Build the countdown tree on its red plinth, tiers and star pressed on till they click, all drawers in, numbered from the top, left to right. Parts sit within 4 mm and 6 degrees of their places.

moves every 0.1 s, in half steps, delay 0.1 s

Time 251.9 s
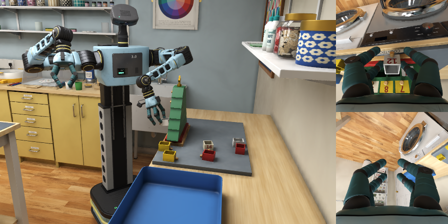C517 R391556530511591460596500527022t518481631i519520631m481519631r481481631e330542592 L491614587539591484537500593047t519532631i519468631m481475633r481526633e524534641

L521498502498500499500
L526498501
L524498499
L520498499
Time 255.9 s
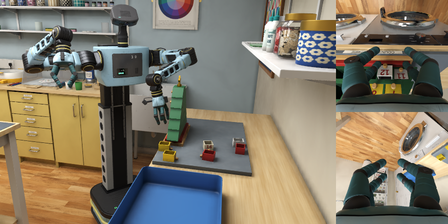C517 R391556530511591460596500527022t518481631i519520631m481519631r481481631e330542592 L497615590524597494521501598050t519533631i519467631m481467631r481533631e531536647

L530508513
L532502502
L531500497
L526498498
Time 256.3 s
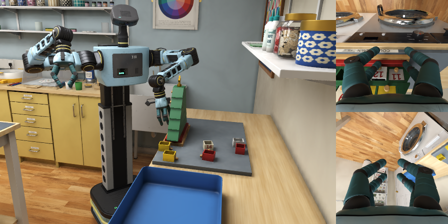C517 R391556530511591460596500527022t518481631i519520631m481519631r481481631e330542592 L501617592525597494521500598050t519533631i519467631m481467631r481533631e534536649

L518498498
L512498501
hold
hold
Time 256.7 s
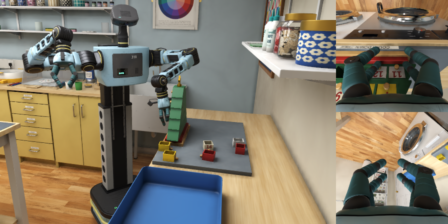C517 R391556530511591460596500527022t518481631i519520631m481519631r481481631e330542592 L504617591525597495521500598050t519533631i519467631m481467631r481533631e535537650

hold
L494500506
L484498509
L476488522499502502500
L473474537501504503500
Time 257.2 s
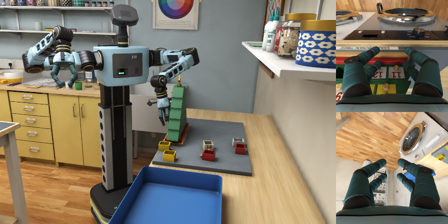C517 R391556530511591460596500527022t518481631i519520631m481519631r481481631e330542592 L503617591525597495521500598050t519533631i519467631m481467631r481533631e535537650

L484454559501510506500
L503436579502514508500e543460565
L528420598503518509500
L544410611504518512500
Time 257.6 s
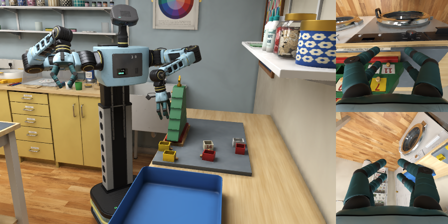C517 R391557530511591460596500527022t518481631i519520631m481519631r481481631e330542592 L500609600521597493527501596050t519533631i519467631m481467631r481533631e538533655

L556408617507520512500
L561410620507520512500
L568414622509522511500
L572420623509522511500
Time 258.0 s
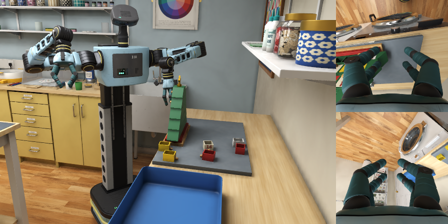C517 R391556531511591460596500527022t518481631i519520631m481519631r481481631e330543592 L509595618514599492537502593050t519533631i519467631m481467631r481533631e549528677

L579432623509522511500
L588442624509522511500
L595456624508522510500
L601468623509522508500
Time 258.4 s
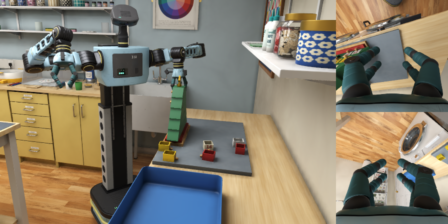C517 R391556531511591460596500527022t518481631i519520631m481519631r481481631e330543592 L522584637507600494548501588050t519533631i519467631m481467631r481533631e552532706

L604480622509520508500
L606490619510520507500
L600498613508518506500
L593504603508516503500e448556574
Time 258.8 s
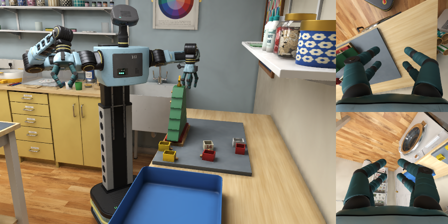C517 R391556531511591460596500527022t518481631i519520631m481519631r481481631e330542592 L538580656502600497558502581050t519533631i519467631m481467631r481533631e545543730

L573506582506512502500
L552504559506508502500
L530504534
hold
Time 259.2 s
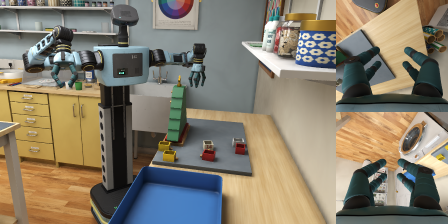C517 R391556531511591460596500527022t518481631i519520631m481519631r481481631e330542592 L550581669500600499564501577050t519533631i519467631m481467631r481533631e538550740

L504500508
hold
hold
hold
B500498502
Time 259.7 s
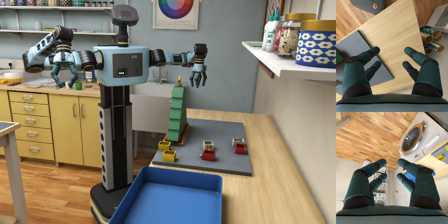C517 R391556531511591460596500527022t518481631i519520631m481519631r481481631e330542592 L551581670500600500564500577050t519533631i519467631m481467631r481533631e537551741

B502493508
B504486518
B506478528
B507471537
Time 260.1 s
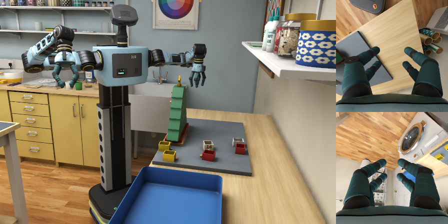C517 R394556527512591460595500530022t518481631i519520631m481519631r481481631e330542588 L549581672500600500561500579050t519533631i519467631m481467631r481533631e534551741

B509464546
B512457554
B514451562
B516446568
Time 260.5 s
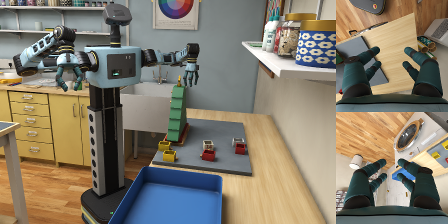C517 R404556512518591462590500543022t518481631i519520631m481519631r481481631e333542566 L538581677500600500550500587050t519533631i519467631m481467631r481533631e516551743

B517442574
B518438579
B519436583
B520434585
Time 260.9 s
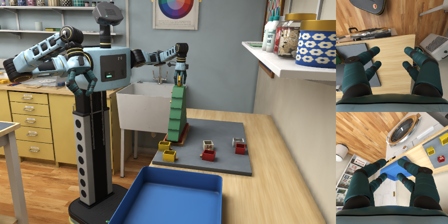C517 R425556491526591467579500561022t518481631i519520631m481519631r481481631e343542530 L520581681500600500530500595050t519533631i519467631m481467631r481533631e485551741

B521433586
B521433586
B521434585
B520435583
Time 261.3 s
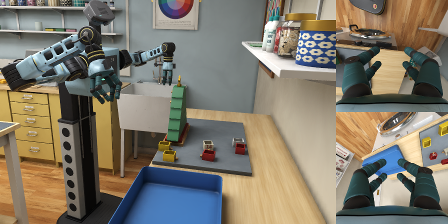C517 R453556474533591474561500579022t518481631i519520631m481519631r481481631e365542491 L499581680500600500506500600050t519533631i519467631m481467631r481533631e451551731

B519437580
B517441575
L499500502 B516446570
B514450564
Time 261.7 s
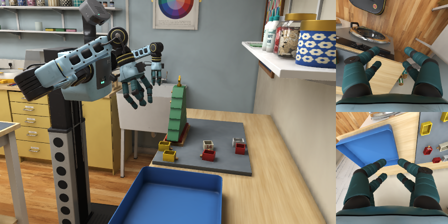C517 R483557464538591482542500591022t518481631i519520631m481519631r481481631e393542461 L481581676500600500483500599050t519533631i519467631m481467631r481533631e422551714

B513456556
B510462548
B508469539
B506476531
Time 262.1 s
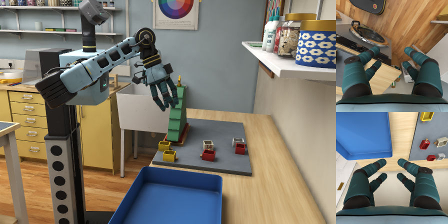C517 R504557461540591488528500596022t518481631i519520631m481519631r481481631e417542444 L470581670499600500468499595050t519533631i519467631m481467631r481533631e404551698

B504484521
B502491511
hold
hold
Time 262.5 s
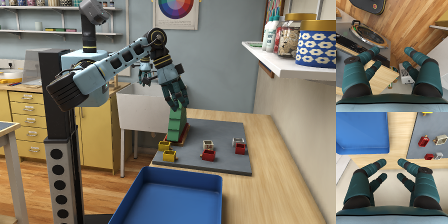C517 R511556461541591491523500597022t518481631i519520631m481519631r481481631e428542438 L466581668499600500463500593050t519533631i519467631m481467631r481533631e397551691

hold
hold
hold
R498500499500502500500t500499500i500501500m500501500r500499500
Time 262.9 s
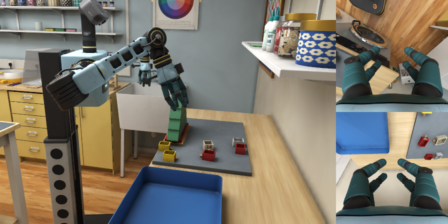C517 R511556462541591490523500597022t518481631i519520631m481519631r481481631e428542438 L466581669499600500463500593050t519533631i519467631m481467631r481533631e397551691

R498504503500510500500t500487500i500512500m500513500r500487500
R498510511500522500500
R498522521501542503500i500511500
R502534530502562504500
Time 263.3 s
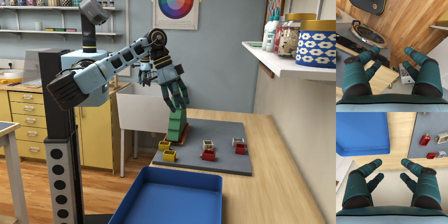C517 R511557462540591488529500596042t518470631i519528631m481529631r481471631e428542438 L466581669499600500463500593050t519533631i519467631m481467631r481533631e397551691

R504546537504584505500
R506554542504596505500
R503558545505604503500
R503560545505608503500
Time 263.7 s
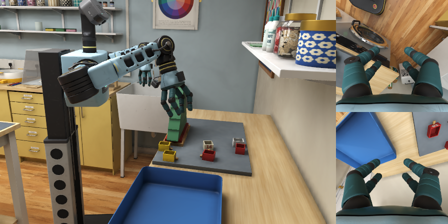C517 R512565468528592474568500573048t518468631i519532631m481532631r481468631e435538440 L466581669499600500463500593050t519533631i519467631m481467631r481533631e397551691

R503560545506610502500e578466535
R504560544508610503500
R504560544507610500500
R504560544507608500500
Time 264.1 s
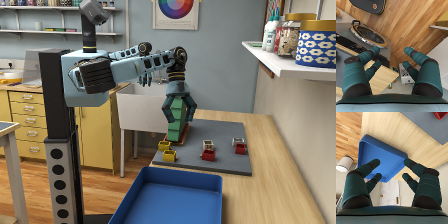C517 R512575475507594466598500521048t518468631i519532631m481532631r481468631e448533445 L466581669499600500463500593050t519533631i519467631m481467631r481533631e397551691

R504560544507608497500
R503560543507608497500e550500533
R504560541508610496500
R504560541506610494500
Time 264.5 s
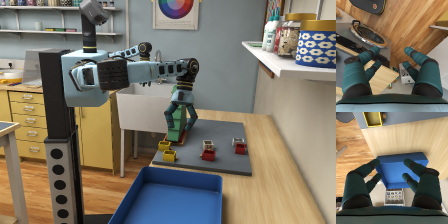C517 R513585482487595471592500462048t518468631i519532631m481532631r481468631e458532451 L466581669499600500463500593050t519533631i519467631m481467631r481533631e397551691

R502560540507608493500
R502560540506608492500
R502560540506608492500
R502560540503608492500e508516506
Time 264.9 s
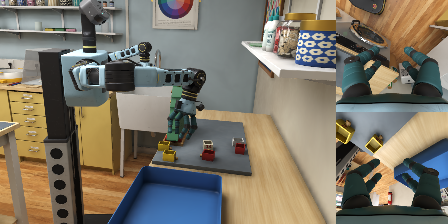C517 R513595489477596485554500416048t518468631i519532631m481532631r481468631e463534454 L466581669499600500463500593050t519533631i519467631m481467631r481533631e397551691

R502560540503606492500
R502560537503598492500
R501558532502582494500
R499554523502562494500
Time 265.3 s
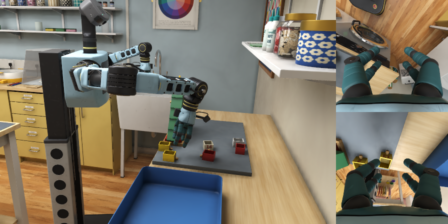C517 R514605496476597500499500400048t518468631i519532631m481532631r481468631e464537455 L466581669499600500463500593050t519533631i519467631m481467631r481533631e397552691

R498544513501540496500
R498532506
R497520501
hold
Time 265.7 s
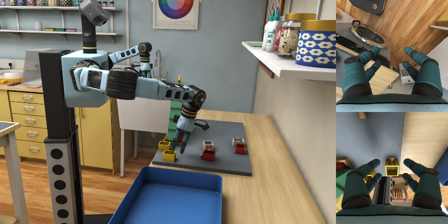C517 R514612499478597505477500403048t518468631i519532631m481532631r481468631e464540454 L466581669499600500463500593050t519533631i519467631m481467631r481533631e397552691

hold
R498500499500500500500
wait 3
R496504499
R493510500
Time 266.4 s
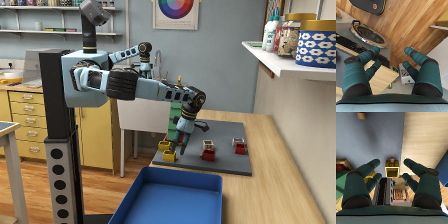C517 R514613499478597505476500403048t518468631i519532631m481532631r481468631e464540454 L466581669499600500463500593050t519533631i519467631m481467631r481533631e397552691

R492522502
R492532502
R493538500
R496540499
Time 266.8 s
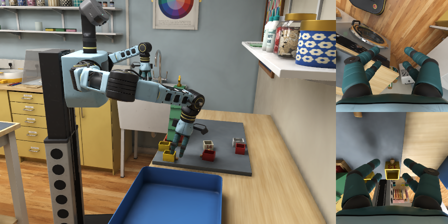C517 R513616499478597505476500403048t518468631i519532631m481532631r481468631e464541454 L466581669499600500463500593050t519533631i519467631m481467631r481533631e397552691

R496534499
R498524499
R498514499
hold
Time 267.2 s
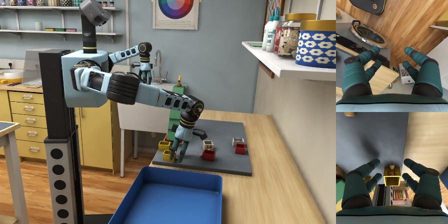C517 R513622499478597505476500403048t518468631i519532631m481532631r481468631e465543455 L466581669499600500463500593050t519533631i519467631m481467631r481533631e397552691

hold
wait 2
Rm500488500r500513500
hold
Rm500489500r500511500
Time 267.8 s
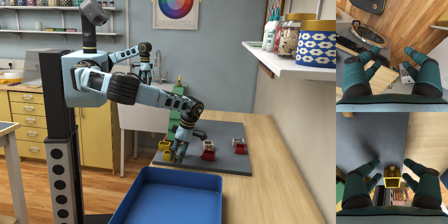C517 R513622499478597505476500403048t518468631i519532631m481531631r481469631e465544455 L466581669499600500463500593050t519533631i519467631m481467631r481533631e397552691

Rm500490499r500510499
Rm500486498r500513498
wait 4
R497492501
R497480501
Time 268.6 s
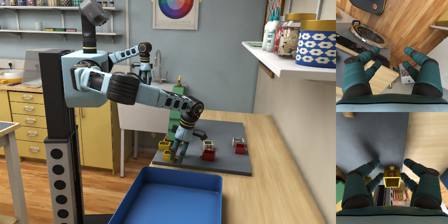C517 R513622499478597505476500403048t518468631i519532631m481526633r481474633e465544455 L466581669499600500463500593050t519533631i519467631m481467631r481533631e397552691

R496460499e497478498
R493444503500494500500e495474497
R482436509500480500500
R468438519501460503500
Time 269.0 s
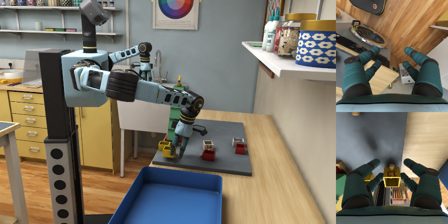C517 R513616499478597505478500402048t518468631i519532631m481525633r481474633e464541454 L466581669499600500463500593050t519533631i519467631m481467631r481533631e397551691

R452448533501438503500
R438460543501418503500
R428472550499402504500
R423478557498394503500
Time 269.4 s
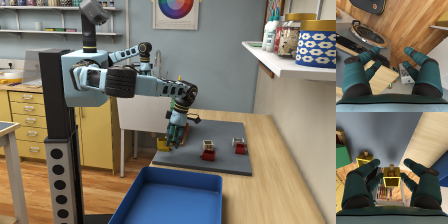C517 R505608504477597497512500401048t518468631i519532631m481525633r481474633e463538454 L466581669499600500463500593050t519533631i519467631m481467631r481533631e397551691

R424480560498390503500e525482527
R424484563497390505500
R428486565497390505500
R433490568497392505500
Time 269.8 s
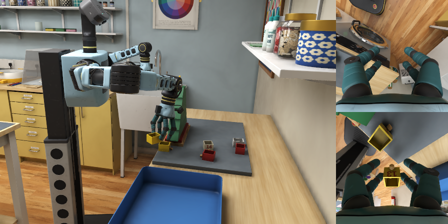C517 R493605514482597483566499425048t518468631i519532631m481525633r481474633e466536457 L466581669499600500463500593050t519533631i519467631m481467631r481533631e397551691

R439494573497392505500
R445500579495392504500e554482574
R453504584493392503500
R463508588492392502500
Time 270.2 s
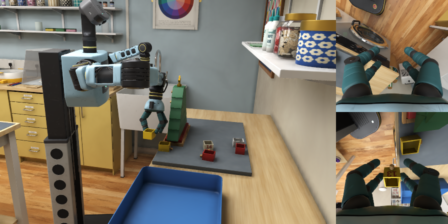C517 R484604525494596472597499477048t518468631i519532631m481525633r481474633e474534466 L466581669499600500463500593050t519533631i519467631m481467631r481533631e397551691

R472514592492392502500
R480518595493392500500
R488520598492392497500
R494522599493392496500e528500605
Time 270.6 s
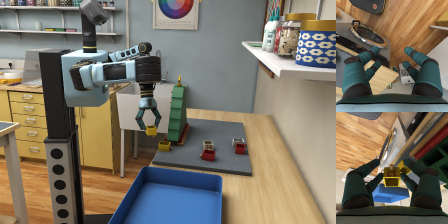C517 R481606540512594469593500536048t518468631i519532631m481525633r481474633e483533482 L466581669499600500463500593050t519533631i519467631m481467631r481533631e397551691

R500524601494392494500e519496602
R504528602496392492500e512496590
R513528600497394493500e505502578
R518528596498398492500e502500562
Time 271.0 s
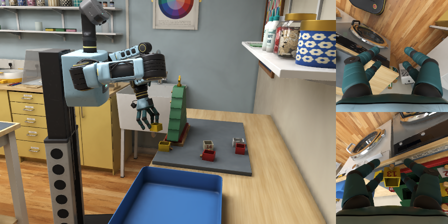C517 R481610557531592478556501583048t518468631i519532631m481525633r481474633e486532500 L466581669499600500463500593050t519533631i519467631m481467631r481533631e397551691

R524524579500412493500
R528518559502430494500
R527512535501454496500
R525506517502474497500
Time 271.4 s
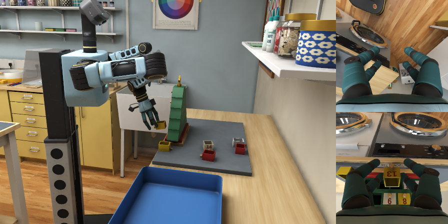C517 R485614570541591494512501599048t518468631i519532631m481525633r481474633e487533508 L466581669499600500463500593050t519533631i519467631m481467631r481533631e397551691

hold
hold
hold
hold
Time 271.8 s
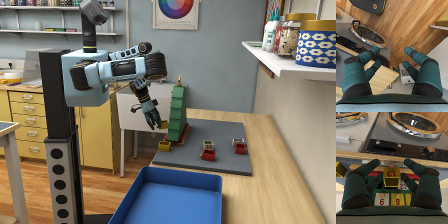C517 R488615572542591498504500600048t518468631i519532631m481525633r481474633e487533507 L466581669499600500463500593050t519533631i519467631m481467631r481533631e397551691

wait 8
R498500496
hold
hold
R499498497
hold
hold
R507498497
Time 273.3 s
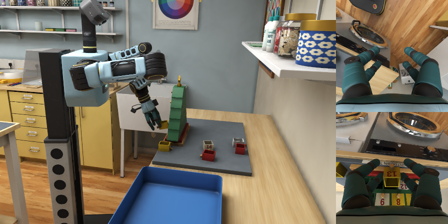C517 R488615572542591498504500600048t518468631i519532631m481525633r481474633e487532507 L466581669499600500463500593050t519533631i519467631m481467631r481533631e397551691

R515498496498500499500
R521498494
R522498493
R516498494
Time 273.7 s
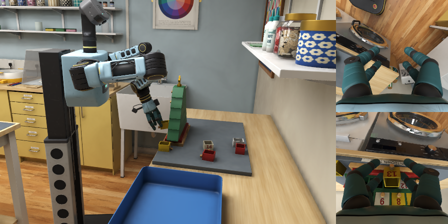C517 R490615571543590498504501600048t518468631i519532631m481525633r481474633e487532506 L466581669499600500463500593050t519533631i519467631m481467631r481533631e397551691

R513498494
R508502491
R505506489
R506504492501502503500
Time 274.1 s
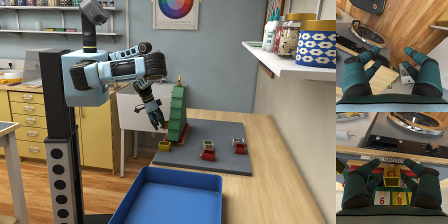C517 R493615571543590498504501600048t518468631i519532631m481525633r481474633e487532505 L466581669499600500463500593050t519533631i519467631m481467631r481533631e397551691

R509498497500506507500
R515490503502512516500
R518486505503518521500
R526484505505520525500
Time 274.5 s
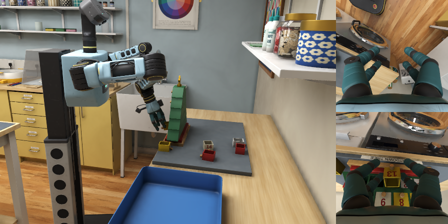C517 R494615570539592497507501600048t518468631i519532631m481526633r481474633e487533504 L466581669499600500463500593050t519533631i519467631m481467631r481533631e397551691

R528484502503520524500
R531488501504516519500
R528490497504512515500
R521494497
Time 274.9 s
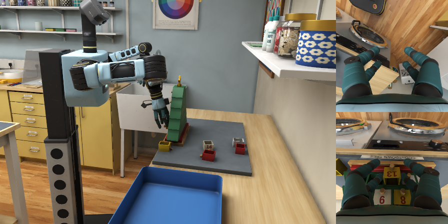C517 R498613571526596495518501598048t518468631i519532631m481525633r481474633e487534502 L466581669499600500463500593050t519533631i519467631m481467631r481533631e397551691

hold
hold
hold
hold
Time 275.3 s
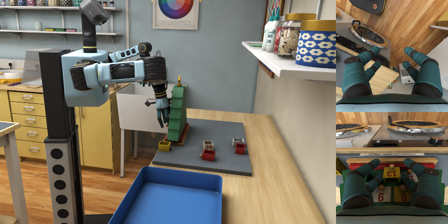C517 R501612571522597495520500598048t518468631i519532631m481525633r481474633e487535501 L466581669499600500463500593050t519533631i519467631m481467631r481533631e397551691

Rm500493499r500507499
Rm500501500r500501500
Rt500498500i500502500m500502500r500498500
Rt500495500i500505500m500504500r500496500
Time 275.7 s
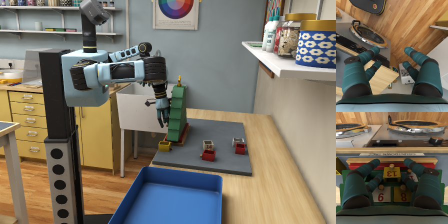C517 R501612571523597495520500598048t518468631i519532631m481527633r481473633e487535501 L466581669499600500463500593050t519533631i519467631m481467631r481533631e397551691

Rt500498500i500502500
Rt500501500i500499500
Rt500502500i500498500m500507499r500493499
Rm500505498r500495498
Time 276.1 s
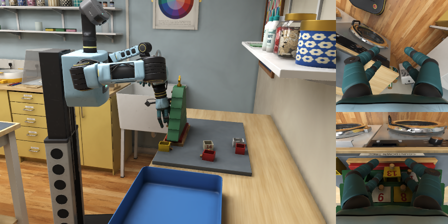C517 R501612571523597495520500598052t518466631i519534631m481530633r481470633e487535501 L466581669499600500463500593050t519533631i519467631m481467631r481533631e397551691

Rm500503498r500497498
hold
R493498500
R483498501
R467500502e499492512
